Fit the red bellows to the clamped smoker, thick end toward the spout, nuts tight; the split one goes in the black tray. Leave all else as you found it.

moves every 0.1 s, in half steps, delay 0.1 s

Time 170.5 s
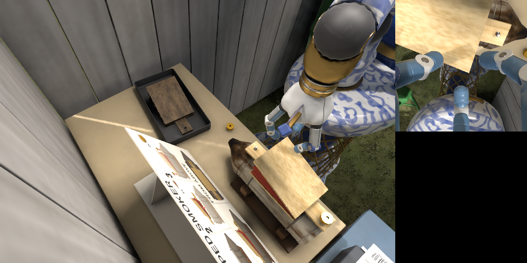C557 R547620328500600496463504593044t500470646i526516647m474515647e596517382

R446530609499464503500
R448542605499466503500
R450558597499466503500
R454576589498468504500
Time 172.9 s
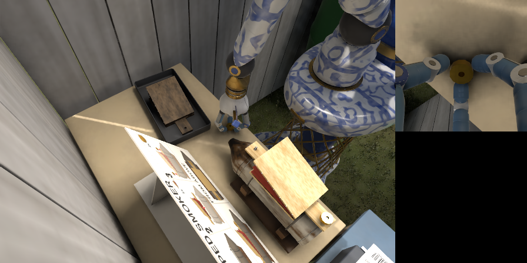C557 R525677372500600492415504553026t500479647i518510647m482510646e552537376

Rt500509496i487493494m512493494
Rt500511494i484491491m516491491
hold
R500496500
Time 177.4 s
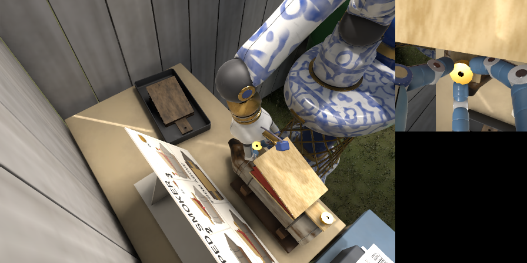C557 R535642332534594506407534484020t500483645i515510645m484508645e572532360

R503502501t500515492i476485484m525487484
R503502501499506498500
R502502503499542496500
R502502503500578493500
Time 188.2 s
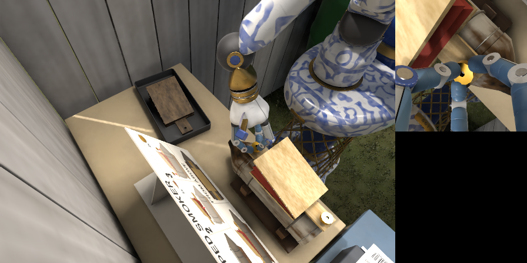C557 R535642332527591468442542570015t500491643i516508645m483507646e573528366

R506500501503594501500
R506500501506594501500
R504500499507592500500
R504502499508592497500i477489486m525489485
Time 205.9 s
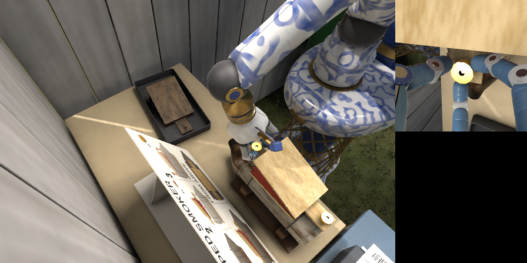C557 R535642332536593505408536486024t500481647i517510647m482510647e572535355

Rt500505500i501500499
R501500502501508497500t500505497i491495496m508496496
R499500503501544494500t500512493i480489490m519490490
R498500504500580493500t500518489i472484483m527484483
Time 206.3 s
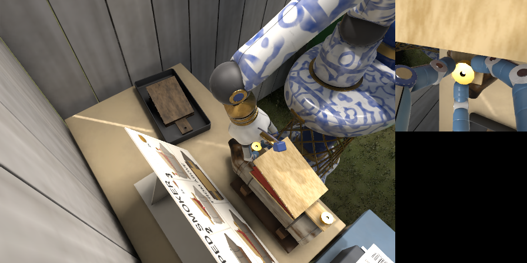C557 R535642332537593504408537490021t500484646i517510646m482510646e573535354

R499500506497594492500t500519489i472485482m527484482
R503500505497596492500t500514492i473486482m526485483
R505500504499596496500i474487483m526486483
R505498504499596498500
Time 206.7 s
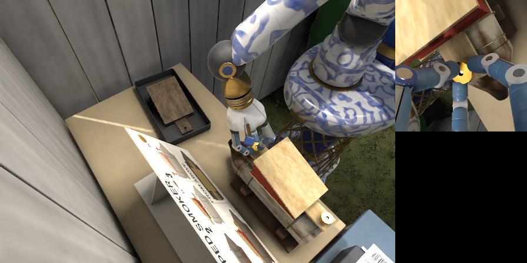C557 R535642332534591477425542551015t500489643i515507646m483508646e572532360

R507498503499596498500e543468531
R506498501502596499500
R506498498504596499500
R506500498507596500500
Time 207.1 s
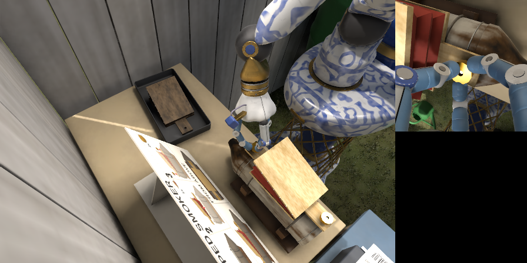C557 R535642332510591460479541589015t500489643i515507646m483508646e581525367

R505500497509596499500
R505500497508586497500t500510494i482490489m520490489
R502500496503550498500t500503499i494497498m506497498
R501500497500508500500t500499500i501500500m499500500
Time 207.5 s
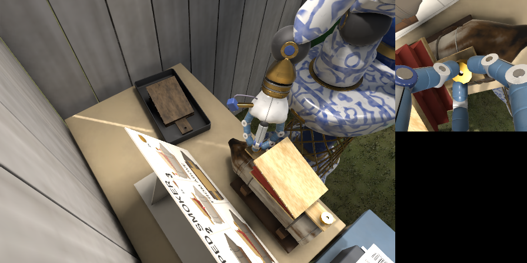C557 R535642332485593466538537585015t500489643i516507646m483509646e591520373

R498500501492462503500t500498500i500501500m498500500
R496502505482426505500t500497500i501501499
R492500506478410503500t500497500i501500499m498501499
R492498503481406501500t500496500i503501499m497502499e433532458
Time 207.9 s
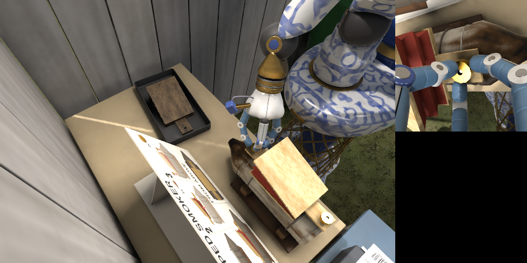C557 R535642333497589455507545589020t500487643i517509646m481509646e587521374

R491500501486404497500m497502500
R492500498491404497500t500496501i502501500m499502500
R493502497497404499500t500495502i501501501m501501501
R497502495502404503500t500494503i501501501
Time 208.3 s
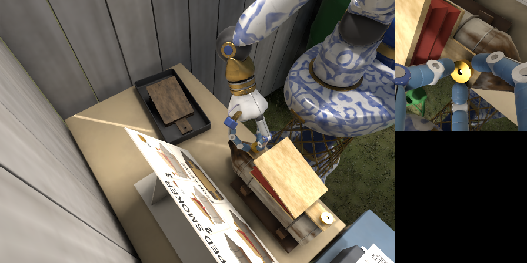C557 R534641333531585458448552568026t500483644i520510646m479511646e573529365

R499500491507404510500
R502500492507404514500t500499501i498500500m502500500
R505500494506404520500t500504500i496498500m504498500e521510467
R507502493503410522500i496498500m504498500e535500476
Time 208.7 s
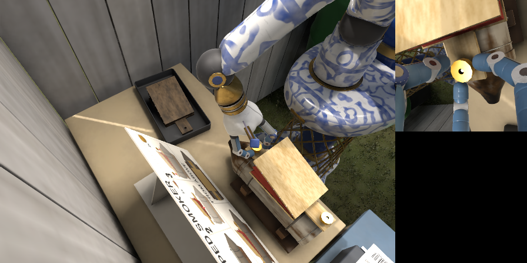C557 R535642332544590492412544515028t500478646i520511646m480511647e568535357

R507500496501442516500t500504500i498499500m504497500e527496489
Rt500504500i501501500m501500500
R500500500t500504500m501500499
R500500500500500500500t500502500
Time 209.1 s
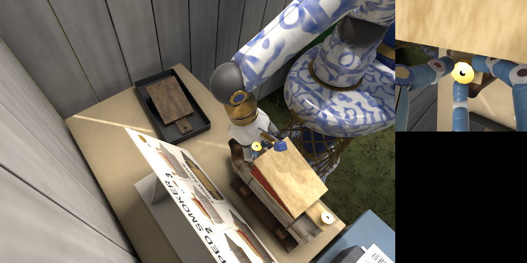C557 R535642332536593506408536484023t500484647i519511647m482510647e573535354

Rt500506497i489494495m511494495
R500500500500504500500t500513493i479488489m521488489
R498502501501536497500t500520488i473484482m528484482
R499502503500574493500i474485483
R501502504499592491500t500513493m526486483
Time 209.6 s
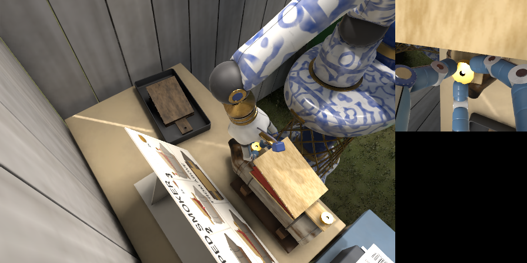C557 R535642332537593503407537494015t500490643i516509646m484508646e573535354

R502500503497596492500t500513492
R503500505497596495500i476487484
R504500502498594497500e529472529
R506498501501594497500
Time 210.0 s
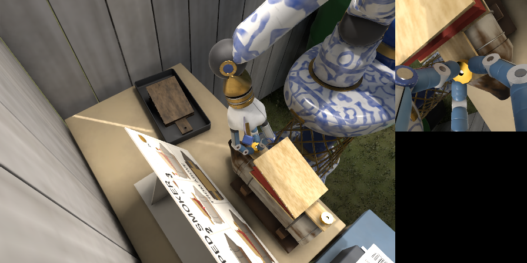C557 R535642332533591474427542554015t500490643i516508645m483507646e574531361

R506498501502594499500
R504500499504596499500
R505500497507596500500
R505500497509594499500t500514492i477487485m528488483
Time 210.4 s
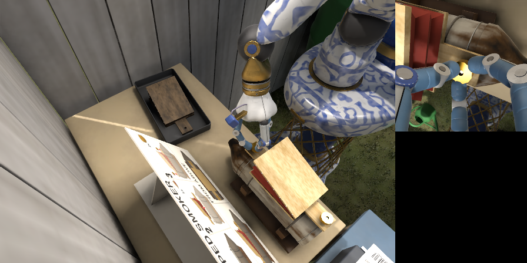C557 R535642332508591460482541589015t500490643i515508645m483507646e583524368

R503500498508590497500t500511494i481489489m523490487
R501500497503558498500t500504498i492496496m509496496
R499502498502518499500t500499500i500501500m499500500
R497502502492470503500i500501500e484504494
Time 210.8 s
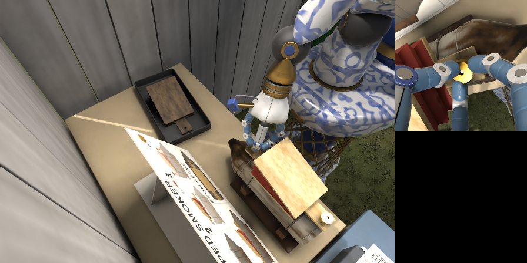C557 R535642332486593466537537585015t500490643i516508646m483508646e592520373

R496500505482430505500t500498500i501501499m499500499
R493500504478410503500t500497500i502500499m499501499
R491500504481404501500t500497500i503501500m498502500
R489500502486402500500i502501500m498502500
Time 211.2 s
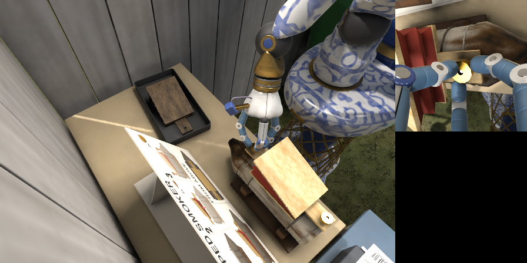C557 R535642333501589454499546589020t500487643i517510645m481508646e585522370

R490500500491404497500i500500501
R495500496498404497500t500496501m500501500
R497500492502404503500t500494502i500501501m500501500
R500500493504404509500t500494502i501501500m501501500
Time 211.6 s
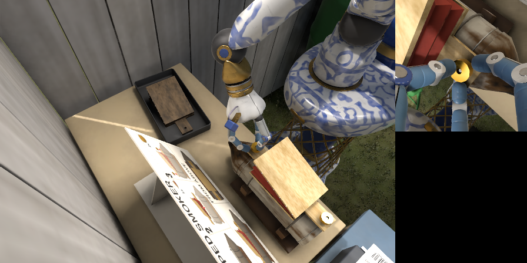C557 R534642333535585462442552563024t500484644i519510646m479510646e571531362

R502502492507406514500t500497502i499500500e502524460
R504502492506408520500t500502501i496498500m504499500
R507500493503410522500t500503501i497498500
R507500496501438516500t500504500i496498500m499501500
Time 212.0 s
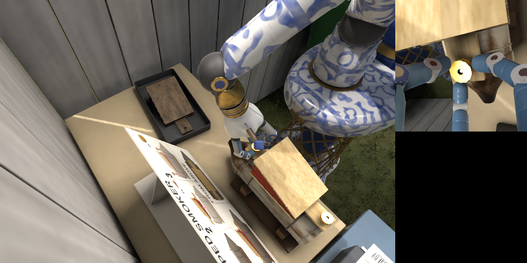C557 R534642332542591495410542509027t500479646i518510646m480511646e571536354

Rt500504500i501500500
Rt500505500
R501500502t500505497i492494496m509495496
R499500503501532497500t500513493i482488490m520489491
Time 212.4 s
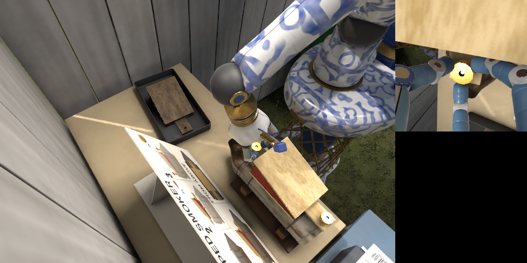C557 R535642332535593506408536484025t500483647i517511647m480511646e574535353

R498500504500570493500t500519488i473484482m527485484
R499500506497590492500t500516491i476487485m522488487e498488518
R503500505497594492500i476488484m522487486
R503500505498596494500t500513493i475488484m523487486
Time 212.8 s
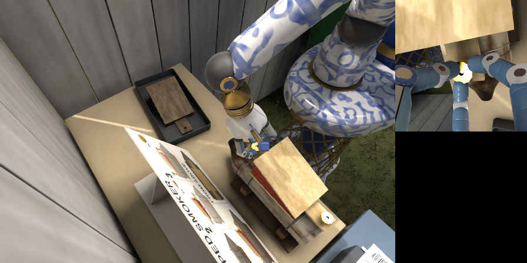C557 R535642332538592490411539524015t500490643i516507646m484509645e573534356

R503500505498596497500i475487484m524487485
R507498503499594498500m524488485
R506498501502594499500
R504500499504596499500e552470530
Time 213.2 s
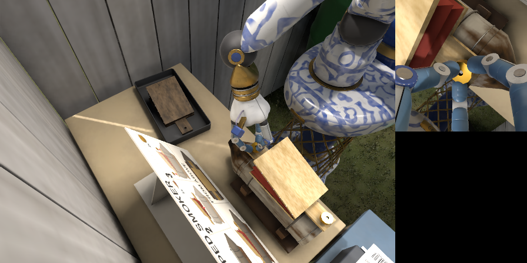C557 R535642332523591465450542575014t500490643i515507645m484508645e578528363

R506500498504596499500
R505500497507594500500
R505500497509592496500t500511494i480489488m521490488
R502500496506562498500t500505498i491495496m509496496
